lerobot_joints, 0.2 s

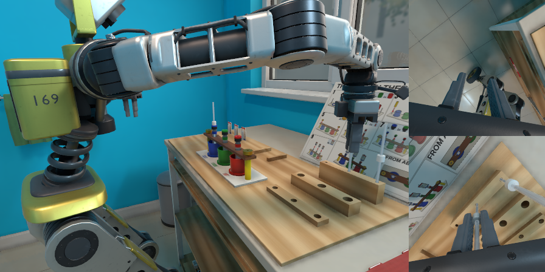R joints 101 53 -111 61 -78 82 -124, 527 -437 126, 0 0 -100, -77 -64 0, 13. L joints 103 103 -97 129 -88 97 -125, 270 410 152, 0 0 -100, 49 -87 0, 36. Torso joints 367. Base. Camera -92 -671 325, 56 78 -26, 80 -59 -5
{"right_j1.pos": 100.8, "right_j2.pos": 53.1, "right_j3.pos": -111.2, "right_j4.pos": 61.4, "right_j5.pos": -78.2, "right_j6.pos": 82.4, "right_j7.pos": -123.5, "right_grip.pos": 12, "left_j1.pos": 103.0, "left_j2.pos": 103.0, "left_j3.pos": -96.6, "left_j4.pos": 128.5, "left_j5.pos": -88.4, "left_j6.pos": 96.7, "left_j7.pos": -125.1, "left_grip.pos": 33, "t1.pos": 366.8, "forward.pos": 0.0, "left.pos": 0.0, "turn_left.pos": 0.0}

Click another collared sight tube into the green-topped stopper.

{"right_j1.pos": 102.6, "right_j2.pos": 53.1, "right_j3.pos": -110.7, "right_j4.pos": 61.3, "right_j5.pos": -78.3, "right_j6.pos": 84.6, "right_j7.pos": -123.6, "right_grip.pos": 7, "left_j1.pos": 103.0, "left_j2.pos": 103.1, "left_j3.pos": -96.6, "left_j4.pos": 128.5, "left_j5.pos": -88.4, "left_j6.pos": 96.7, "left_j7.pos": -125.1, "left_grip.pos": 33, "t1.pos": 366.9, "forward.pos": 0.0, "left.pos": 0.0, "turn_left.pos": 0.0}
